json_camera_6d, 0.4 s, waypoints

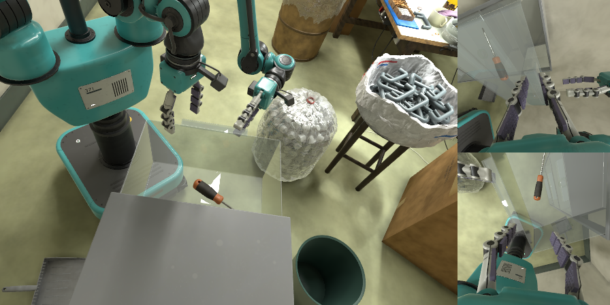R -109 -85 657, -14 57 81, -59 61 -53, 75. L 32 -73 777, -54 75 -37, 3 -43 -90, 25. Camera 770, 14 -57 -81
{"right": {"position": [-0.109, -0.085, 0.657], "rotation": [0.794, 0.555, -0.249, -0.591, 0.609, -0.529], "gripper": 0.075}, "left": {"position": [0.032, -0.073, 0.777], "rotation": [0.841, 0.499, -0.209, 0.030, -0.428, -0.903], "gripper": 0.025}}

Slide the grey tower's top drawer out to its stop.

{"right": {"position": [-0.030, -0.088, 0.685], "rotation": [0.826, 0.515, -0.228, -0.547, 0.637, -0.542], "gripper": 0.044}, "left": {"position": [0.038, -0.135, 0.822], "rotation": [0.840, 0.498, -0.214, 0.023, -0.427, -0.904], "gripper": 0.000}}
